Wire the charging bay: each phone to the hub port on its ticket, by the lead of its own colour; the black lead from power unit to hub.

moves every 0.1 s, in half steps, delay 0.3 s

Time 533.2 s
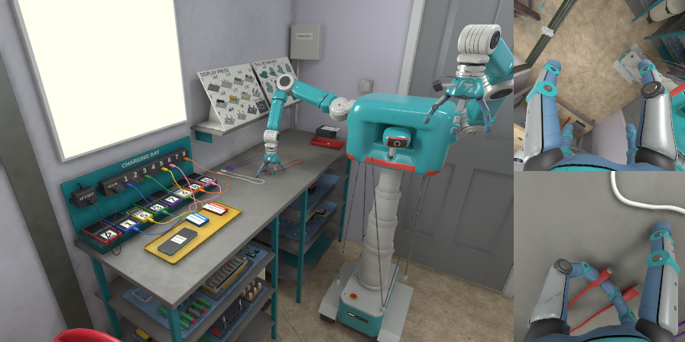C525 R515688636498600498450501586007t500490610i587500616m500510610r408500612e537576673 L636567458500600500416500555126t500573623i573500623m500427623r427500623e685545500

Ri496500503r505500504
hold
R500498503i497500502
R501490502i498500501r507500505
R502474499
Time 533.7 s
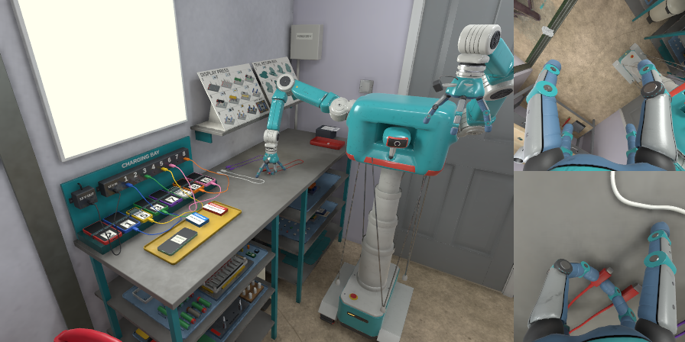C525 R515688636498600498450501586007t500490610i587500616m500510610r408500612e538576673 L636567458500600500416500555126t500573623i573500623m500427623r427500623e685545500

R502452496
R505428490t500511492m500483486r504500502
R507404484500500503500
R507382478499502508500r504500502e557456536
R506364471497502515500r505500503
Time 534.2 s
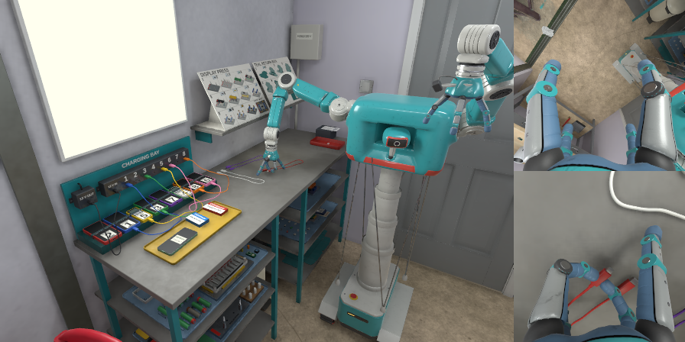C525 R515683636498600498450500586007t500490610i581500620m500510610r415500617e540572675 L636568458500600500416500555126t500573623i573500623m500427623r427500623e685545500

R504354465497502524500
R503344461496504532500
R499338456494504542500e563480530
R501340455492502546500
R502336453489500546500
